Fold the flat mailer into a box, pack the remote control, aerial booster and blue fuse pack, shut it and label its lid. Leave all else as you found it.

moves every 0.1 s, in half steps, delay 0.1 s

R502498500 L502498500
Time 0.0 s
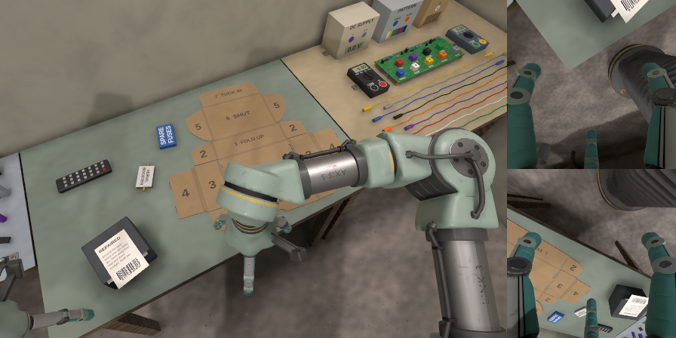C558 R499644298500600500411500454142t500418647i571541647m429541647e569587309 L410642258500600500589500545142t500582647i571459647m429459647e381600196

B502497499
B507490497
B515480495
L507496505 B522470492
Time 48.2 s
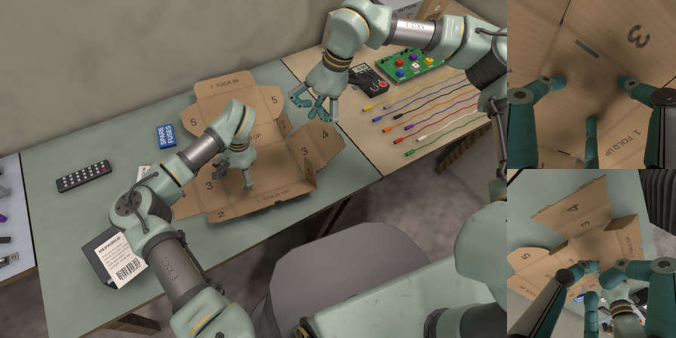C558 R537640381484599493445486418009t500500647i516510608m483509608e614587366 L491684364500600501400500508080t500549647i542477645m459476646e446632309

Rt500456508i527515536m474516536
Rt500437503i547527535m454527535
Rt500444496i544525520m456526520
Rt500461492i528516504
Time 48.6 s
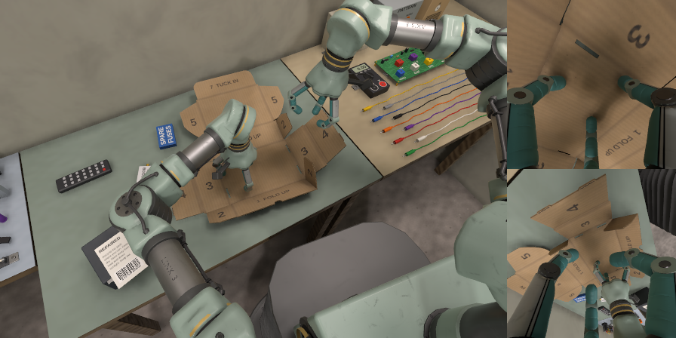C558 R537640381484599493445486418072t500459655i540523643m461523643e614587366 L491684364500600501400500508080t500549647i542477645m459476646e446632309

Rt500479493i514508498m486508498
hold
hold
R489506496502494498500t500508500i493496500m507496500
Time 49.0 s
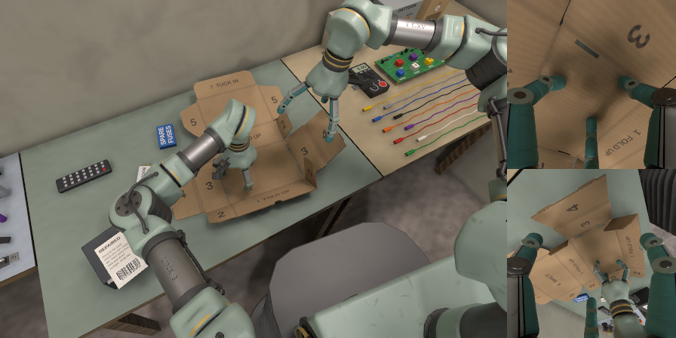C558 R537640381484598493445486418142t500418647i571541647m430540647e614587366 L491684364500600501400500508080t500549647i542477645m459476646e446632309

R477512491503486497500t500515500i489494500m511494500
R464522485507476494500m510494500
R457528483507472492500t500508499i491495499m509495499
R453532482507468492500t500505500i491495500m510494500
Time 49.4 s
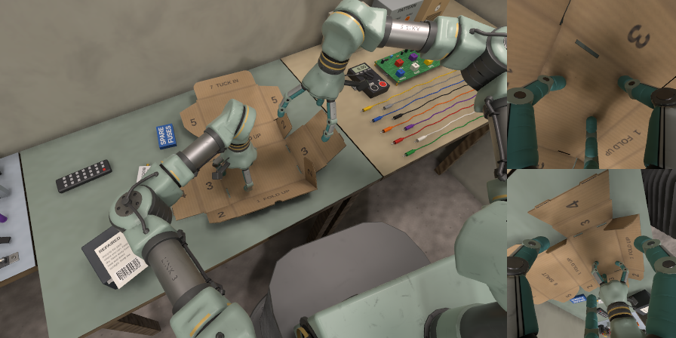C558 R534642380486599494451488413121t500432647i560535647m441534647e609587366 L491684364500600501400500508080t500549647i542477645m459476646e447633309

R453534482506468490500t500504500i490494500m510494500
R453534482508468492500t500505500i490494500m510494500
R455536481508470492500t500506500i496498500m504497500
R459542482507472492500t500508500i496498500m504498500
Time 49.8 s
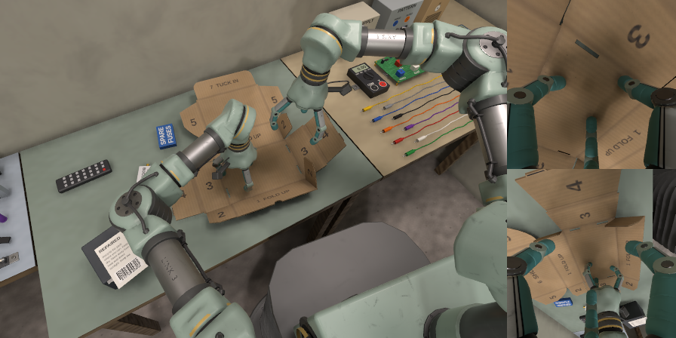C558 R527648377492600496467494406099t500438647i549528647m452528647e600588366 L491684364500600501400500508080t500549647i542477645m459476646e447632309

R466548485507476492500t500508500i497498500
R473554490505480493500t500504500i489494499m511494499
R480558492505486493500t500499500i498499500m501500500
R484562493503490493500t500502500
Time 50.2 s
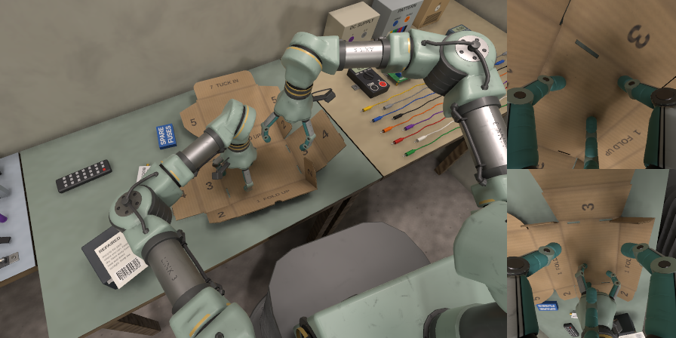C558 R522655375496600498479498402085t500446647i543525646m458524646e593591366 L491684364500600501400500508080t500549647i542476645m459476646e447632309

R489564494503492493500
R491566496
R495566497502496498500m499500500
R497570497
